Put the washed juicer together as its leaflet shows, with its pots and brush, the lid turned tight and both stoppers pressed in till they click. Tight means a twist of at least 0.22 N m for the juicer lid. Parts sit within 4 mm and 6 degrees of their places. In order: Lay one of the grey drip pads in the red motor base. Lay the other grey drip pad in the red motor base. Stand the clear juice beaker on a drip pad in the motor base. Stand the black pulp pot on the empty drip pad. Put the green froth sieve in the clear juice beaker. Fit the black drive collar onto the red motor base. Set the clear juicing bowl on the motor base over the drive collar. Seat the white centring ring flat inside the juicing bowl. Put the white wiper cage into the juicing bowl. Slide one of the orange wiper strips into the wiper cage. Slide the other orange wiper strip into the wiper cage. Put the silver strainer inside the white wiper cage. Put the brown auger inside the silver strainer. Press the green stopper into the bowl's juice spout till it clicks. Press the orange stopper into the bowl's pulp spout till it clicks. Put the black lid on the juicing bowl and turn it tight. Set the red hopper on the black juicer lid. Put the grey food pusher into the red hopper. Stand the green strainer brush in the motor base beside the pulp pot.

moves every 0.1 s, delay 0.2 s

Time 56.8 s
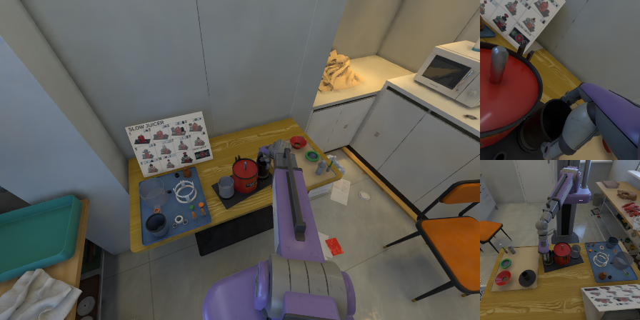C549 R535706427500600500462500592073t515501623i524591623m506587623r492528565l483531556e547649379 E480549

R501499500
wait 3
R500502499499499499500
R500505499498499499500
R500507499
R501507499
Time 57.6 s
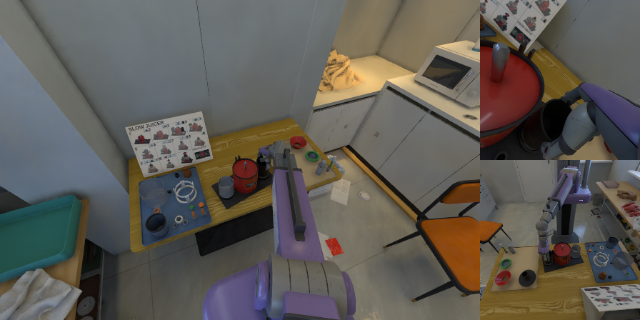C549 R535707427500600499461501592073t515501623i524591623m506587623r492528565l483531556e547650379 E480549

hold
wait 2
R500500500t500526498i499492501m500488499
Rt500509500i500497500m500496499r500500499
Rt500499500i500501500m500501500r500500501
Rr499500500
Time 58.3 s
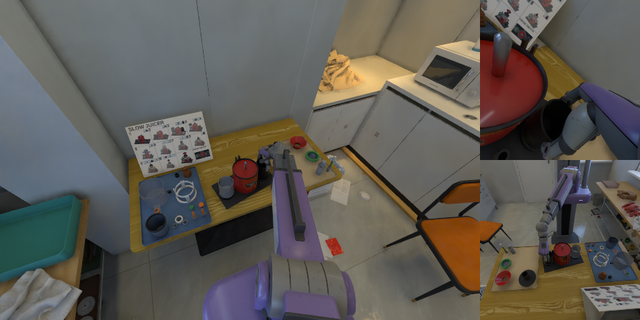C549 R535709427500600498461502592074t515501622i524591623m506587623r492528565l483531556e547652380 E480549

Rt500499500r500500499
Ri500501500m500501500r500500499
Rt500497500i500503499m500503500
Rt500494499i500506498m500509500r500500503l500500503
Rt500493499i500508498m500511500r500500505l499500505
Rt500497500i500505499r499502508l499501510
Rt500501500r499502506l500501506
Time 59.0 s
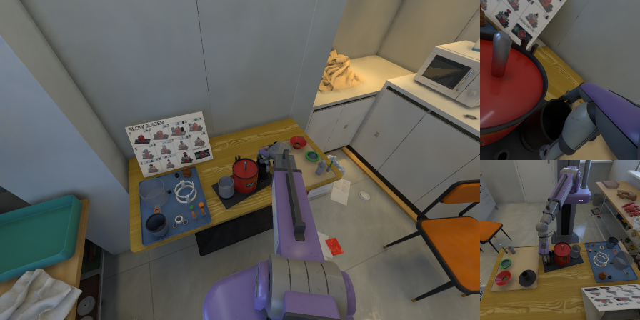C549 R535709427500600498461502592090t515493622i524599621m506597623r492528568l483531559e547652380 E480549

Rr499502505l500501505
Rr500501503l500501504
Rr500501503l500501502
Rr500501502l500501502
Rl500501502
Rl500500503
Rl500500502
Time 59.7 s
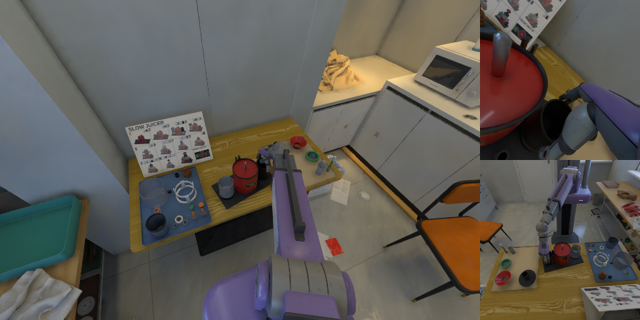C549 R535709427500600498461502592092t515494622i524601620m506601623r491531578l482533569e547652380 E480549

R500491499t500497500i499502499m500504500
R500478499t500496500i499503499l500500501
R511474503500502500500
R529483511500506500500
R545496517500509500500
R552503521500510500500
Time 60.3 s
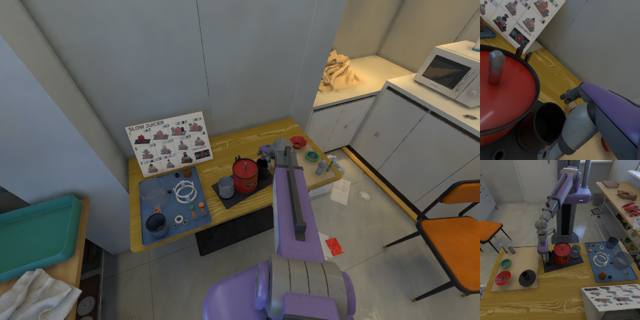C549 R540702428501600498464502593093t515490622i523603619m506604623r491532578l482532570e550646380 E480549

R555506521501510500500
R555507521501510500500
R556508521501510499500
R554508521500510499500
R555508521501511499500
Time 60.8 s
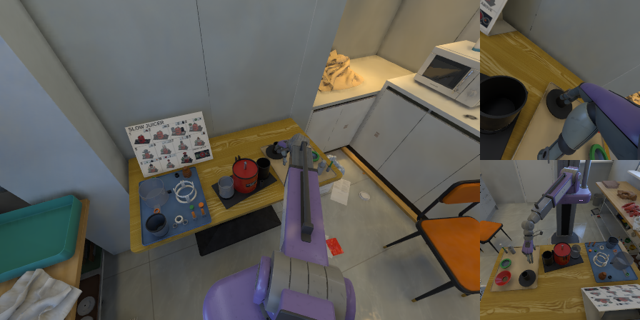C549 R561705441499600499479501598093t515490622i523604619m506604623r491532578l482532570e564649392 E480549

R555507520501511499500
R554507520501511499500
R555507521501510499500
R554507521501510499500
R555507521501510500500
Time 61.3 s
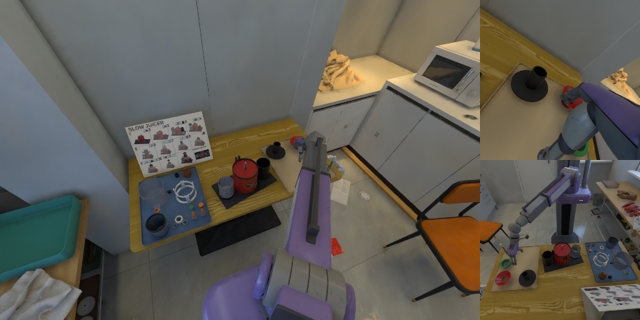C549 R588709452500600499497501600093t515490622i523604619m506604623r491532578l482532570e583653401 E480549

R552509520500510500500
R548514518500510499500
R534518513501507499500
R518519506501504499500
R505516501
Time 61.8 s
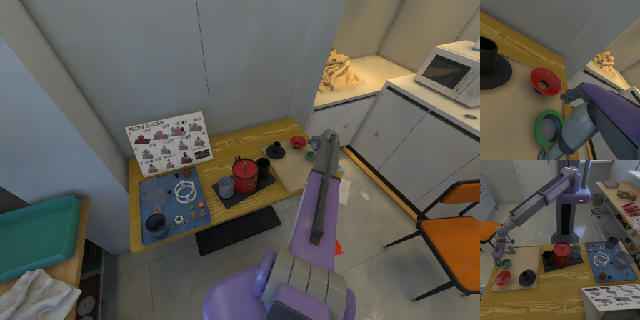C549 R611715461499600500512500599093t515490622i523604619m506605623r491532578l482532570e601659411 E480549

R499512500
R499506500
R499502499
hold
R499499499
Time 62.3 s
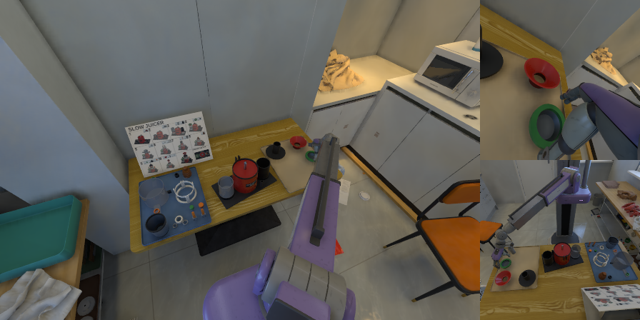C549 R613721461500600500513500599093t515490622i523604619m506605623r491532578l482532570e602663412 E480549

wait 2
R500508499
R500516498
R500518498
R500513498
R500506499
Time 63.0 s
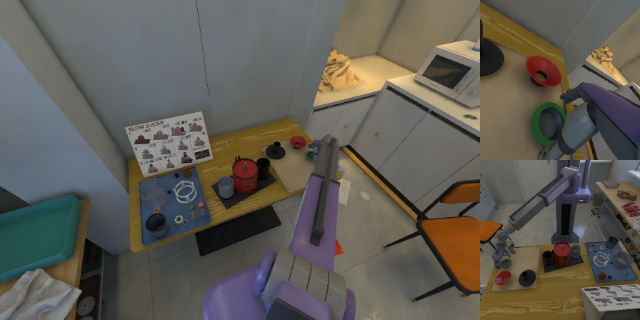C549 R613725461500600500513500599093t515490622i523604619m506605623r491532578l482532570e602668411 E480549

hold
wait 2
Rt500504500i500497501m500497500
Rt500506500i500496501m500495500
Ri500496501
Rt500505500m500495500
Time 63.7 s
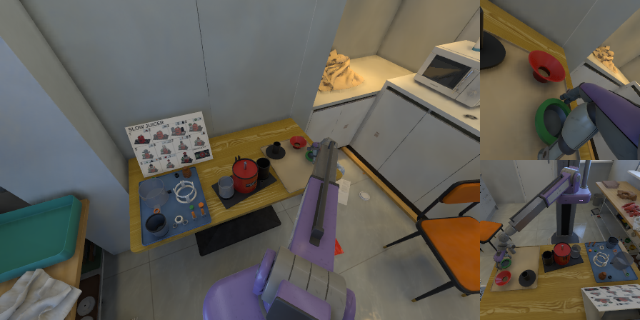C549 R613727461500600500513500599093t515494622i523601620m506602623r491532578l482532570e602669411 E480549

Rt500505500m500495500
Rt500505500i500499501m500495500
Rt499505500i500496501m500495500
Rt499500500i501500500m501500500
Ri500499500
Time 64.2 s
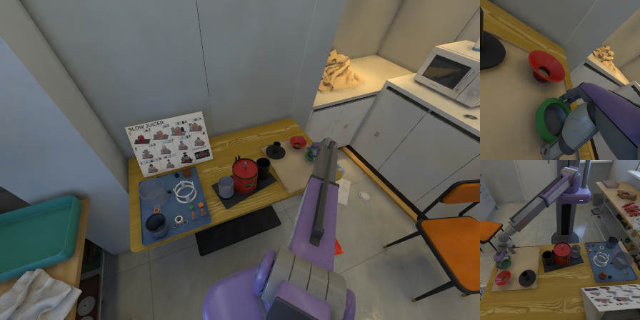C549 R613727461500600500513500599082t516500622i523598621m506596623r491532578l482532570e602669411 E480549

Rt500508500m500496500l501500500
Rt501517500i500495501m499491500r500499496l501499497
Rt502524499i500492502m499487500l502499496
Rt501522499m500487500r500499496
Rt501525498i499487503m500482499r500499496l502500496
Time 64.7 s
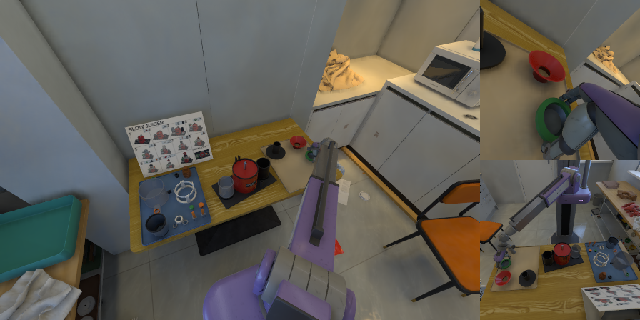C549 R613727461500600500513500599079t515503622i524597621m506596623r491531576l482531567e602669411 E480549

Rr500499496l501499496
Rr500499496l501499496
Rr500499496l501499496
R499496499t501527498i499490502m501485499r500499496
R499481499
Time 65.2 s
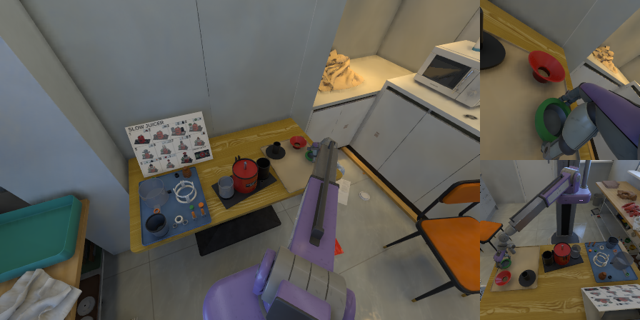C549 R613727461500600500513500599078t516502622i524596621m505594623r492529571l484530561e602669411 E480549

R496464498500499500500r500499496l500501498
R486453493500495500500
R473452486500491500500r500500496
R461456480500487500500
R455461477500484500500
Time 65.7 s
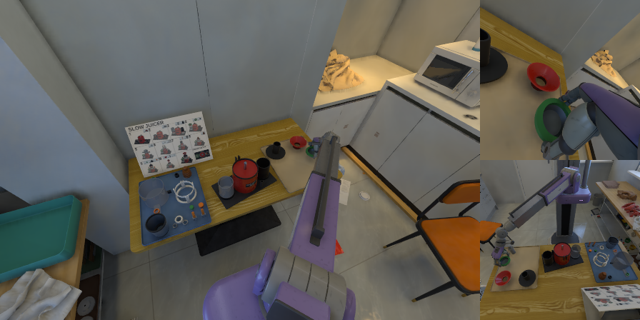C549 R608712459500600500508500600078t516502622i524596622m506594623r492528567l483531558e598656408 E480549

R452465476500483501500r500500497l500500499
R451466476500483501500
R451467476499483501500
R451466476499483500500
R451467476500483501500
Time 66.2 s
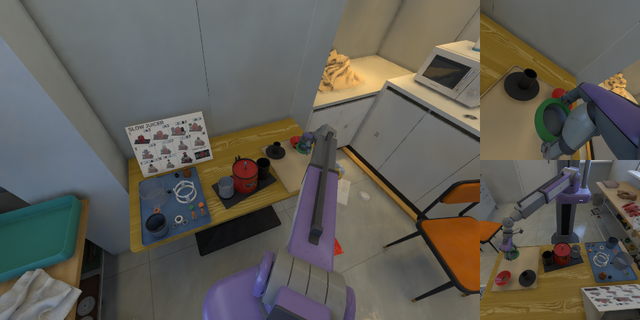C549 R585695448501600501481500598078t516502622i524596622m506594623r492528564l483531556e584640398 E480549

R450468475500483501500
R449472475499483501500
R448474475499482500500
R447477474499482501500
R447479473500481501500
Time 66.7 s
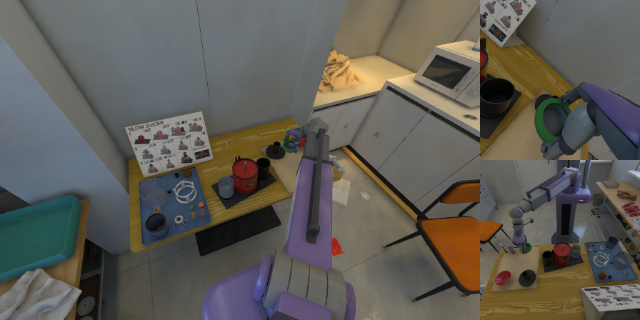C549 R561680436501600500454500589078t516502622i524596622m506594623r492528564l483531556e569628389 E480549

R446483473500481501500
R445486473500481501500
R444490473499481501500
R444493472499480501500
R443497472499480501500
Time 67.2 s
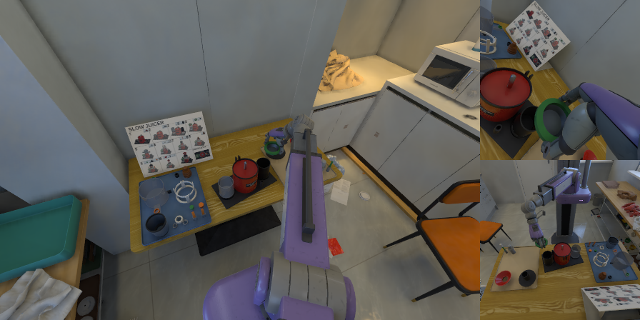C549 R535672423501600501429500571078t516502622i524596622m506594623r492528564l483531556e552621381 E480549

R443501472499480501500
R443505472499480501500
R444506473500481501500
R444507473500481501500
R444508473500481501500
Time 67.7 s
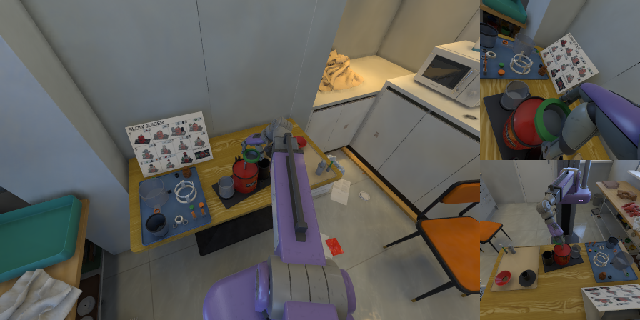C549 R512673407501600500410500544078t516502622i524596622m506594623r492528564l483531556e538622373 E480549

R448512474499482501500
R454517477499484500500
R464524482499487500500
R474529488500491501500
R486532493500495501500
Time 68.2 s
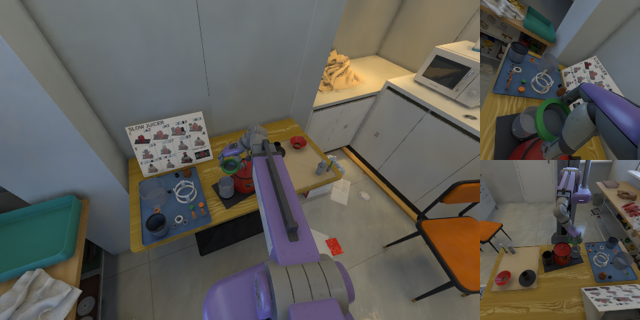C549 R489680396501600500402501518078t516502622i524596622m506594623r492528564l483531556e520627370 E480549

R494532497500498501500
R499529499
R501524500
R501517500
R501511499
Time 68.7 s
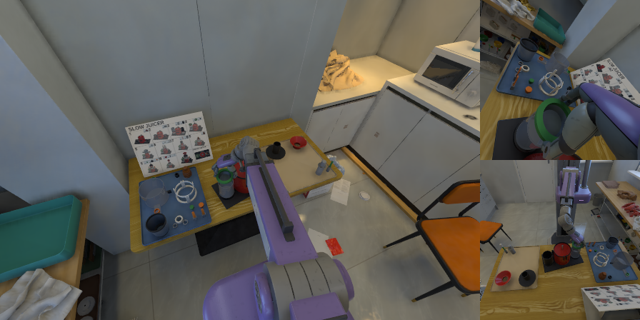C549 R485695394500600500401500514078t516502622i524596622m506594623r492528564l483531556e517639370 E480549

hold
hold
hold
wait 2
R502503501498500501500
R503506501497499502500
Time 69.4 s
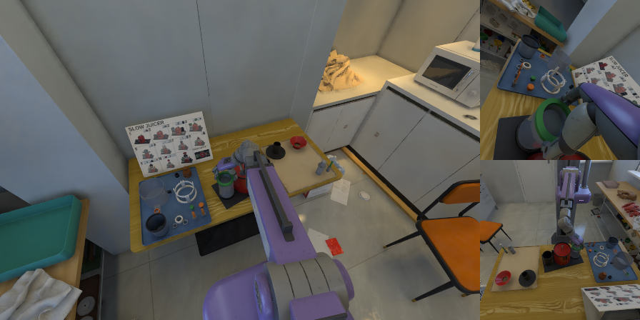C549 R485698394500600500401500514078t516502622i524596622m506594623r492528564l483531556e517642370 E480549

R502510501497499502500
R501512500
R501512500
R501510500
R500506500
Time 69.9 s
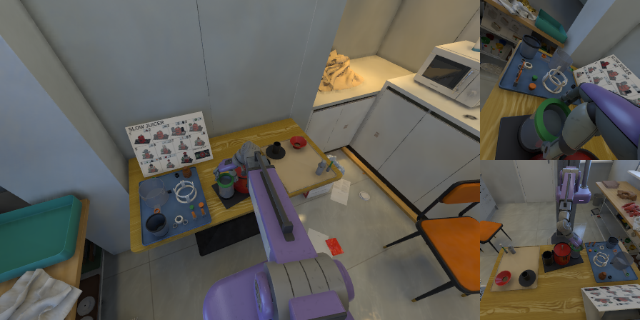C549 R485702395498600497401499513078t516502622i524596622m506594623r492528564l483531556e518646372 E480549

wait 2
Rt501520499i499493501m500488500
Rt500507500i500498500m500496500r500500499
Rt500499500i500501500m500501500r500500501
Rr499500500
Rt500499500m500501500r500500499
Ri500501500m500501500r500500499
Rt500498500i500503499m500503500
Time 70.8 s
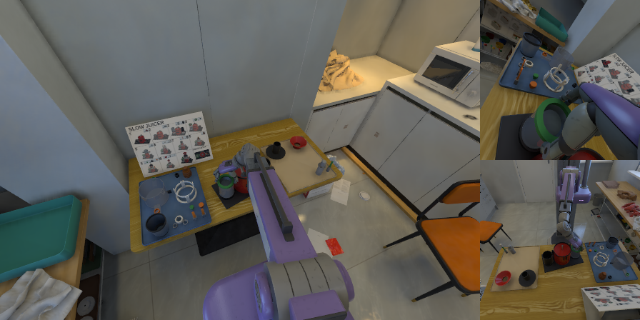C549 R485704395498600497401499513083t516499622i524598621m506596623r492528565l483531556e518648373 E480549

Rt500493500i500506498m500506500r500500503l500499504
Rt500492500i500506498m500506500l500500508
Rt500495500i500503499r500502508l500500506
Ri500499500r500501506l500502509
hold
Rr499501503l500501504
Rr499501503l500501502
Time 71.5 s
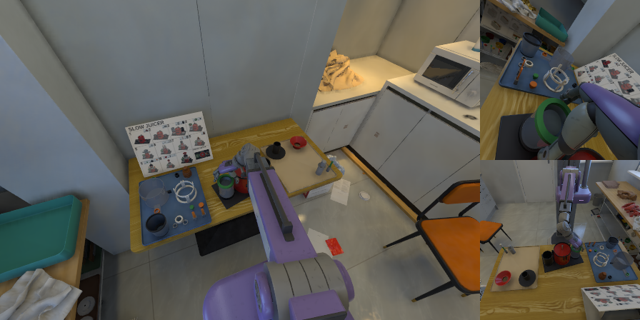C549 R485704395498600497401499513093t515492622i524602619m506603623r492529573l483531565e518648372 E480549

Rl500501502
Rr500501502l500501502
R499492500500502500500t500503500i500499501m500497500l500500503
R496479501500504500500t500507500i500496502m500493500r500501501
R488471504501510501500t499510500i500493502m500490500
R477473508501518501500t499511500i500491502m500489500
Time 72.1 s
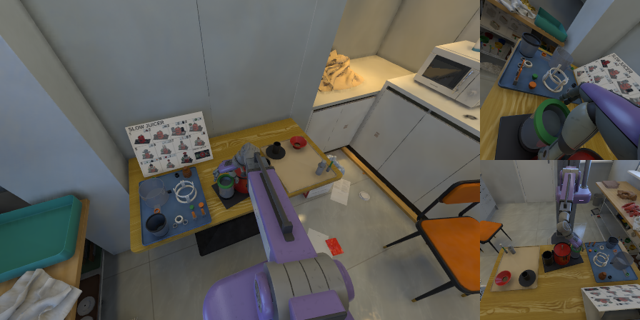C549 R485701395498600497401499515090t516495622i524600620m506600623r491531578l482532570e518645372 E480549

R469478511502525502500t500511500i500490502m500489500
R466480513502527502500t500511500i500492501m500489500
R466480513502527502500t500509500i500492501m500489500
R465481513502528502500t500507500i500491500m500489500
R465482513503528501500t500505500i500490500m500495500
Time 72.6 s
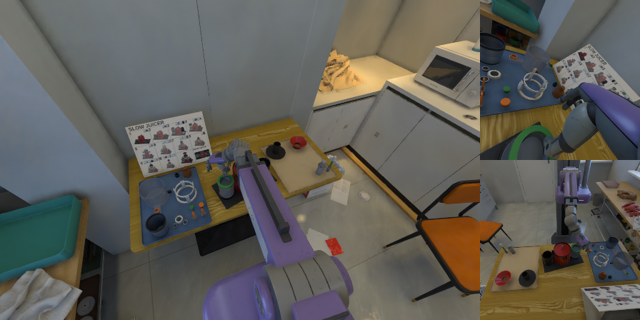C549 R471690400496600500414497550058t515511622i524587623m506582623r491532578l482532571e506637366 E480549

R465486512503528501500t500505500i500489500m500495500
R465490513503527501500t500506500i500495500m500496500
R464494513503527502500t500506500i500495500
R464499513503527501500t500501499m500497499r500499499l501500500
R464503512503528501500t500496500i500499500m500499500
